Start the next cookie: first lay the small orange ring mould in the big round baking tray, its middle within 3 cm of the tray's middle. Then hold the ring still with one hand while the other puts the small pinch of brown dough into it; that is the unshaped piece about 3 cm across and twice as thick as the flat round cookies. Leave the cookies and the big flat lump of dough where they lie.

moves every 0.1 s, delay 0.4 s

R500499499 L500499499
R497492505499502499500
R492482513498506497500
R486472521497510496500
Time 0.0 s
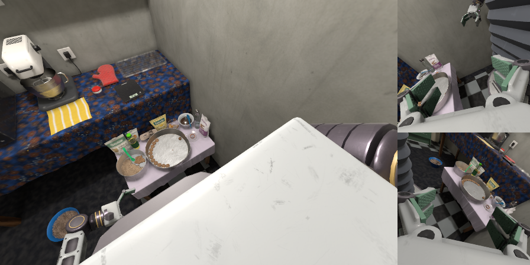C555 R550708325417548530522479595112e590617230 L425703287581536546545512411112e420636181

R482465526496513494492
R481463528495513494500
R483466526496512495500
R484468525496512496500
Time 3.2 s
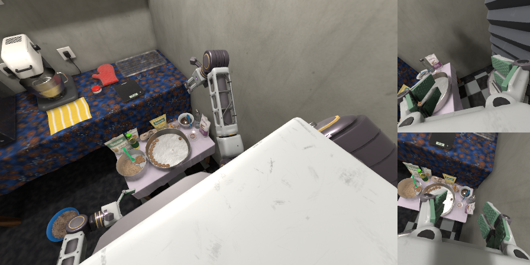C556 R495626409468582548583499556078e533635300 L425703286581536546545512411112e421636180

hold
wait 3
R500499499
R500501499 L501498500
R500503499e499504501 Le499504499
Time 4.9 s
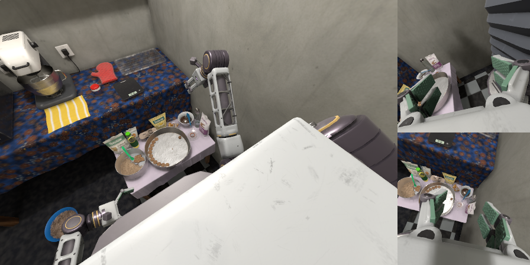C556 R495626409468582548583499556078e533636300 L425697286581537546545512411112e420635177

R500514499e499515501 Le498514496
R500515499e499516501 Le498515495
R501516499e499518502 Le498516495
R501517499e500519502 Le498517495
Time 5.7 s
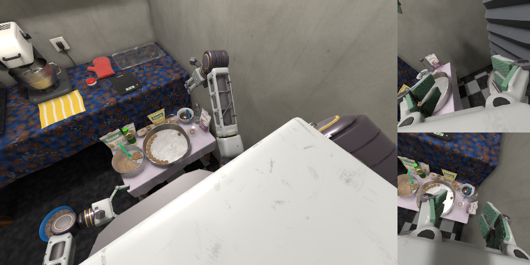C556 R495626408468582548583499556078e533635300 L425685286581537546545512411112e419633172

R500520500e500520501 L500498499e497519497
R501520499e499520500 Le497518497
R501521499e499520500 Le497518497
R501521499e500520500 Le497518498
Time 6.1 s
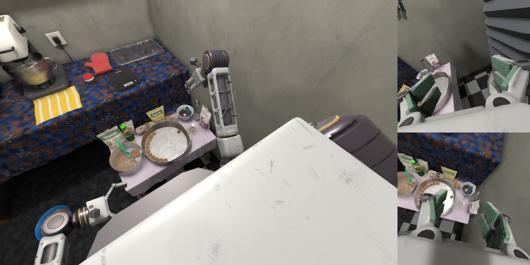C556 R495626408468582548583499556078e533635300 L425676286581537546545512411112e418632170

R500522499e500520500 Le496518498
R500521499e500520500 Le496518498
R501520499e500520501 Le496519499
R501518499e499520502 Le496519499
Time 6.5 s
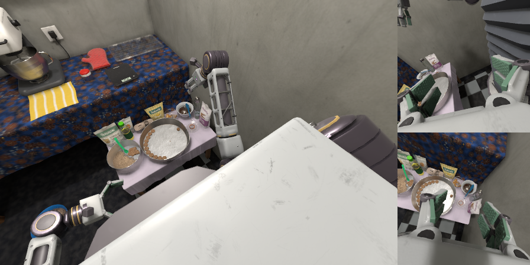C556 R495627409468582548583499556078e533635300 L425667286581537546545512411112e417631168

R501518499e499520502 Le496519499
R500519499e499520501 Le496519500
R501519500e500520501 Le496519500
R501519500e500520501 L501499499e496519501
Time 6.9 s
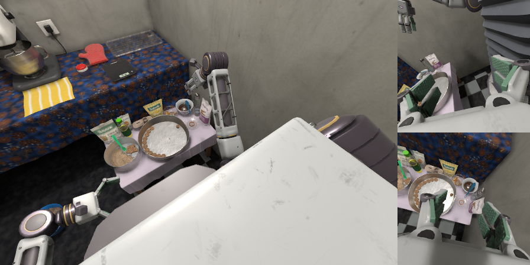C556 R495628409468582548583499556078e533635299 L425658286581537546545512411112e416630166

R501519499e500520501 Le496519501
R500520499e499520501 Le495519501
R500519499e499520501 Le495520502
R501519500e500520502 Le495520502
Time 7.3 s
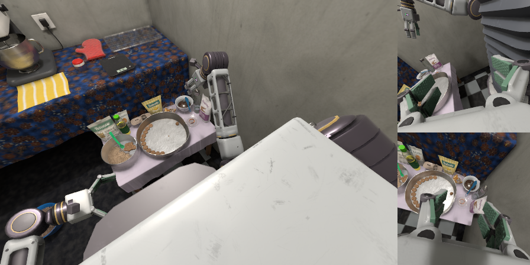C556 R495628409468582548583499556078e533635299 L425649286581536546545512411112e414629165

R501519500e500520502 Le495520503
R501520499e499520501 Le495520503
R500519499e499520501 Le494520503
R500518499e500520501 Le494520503
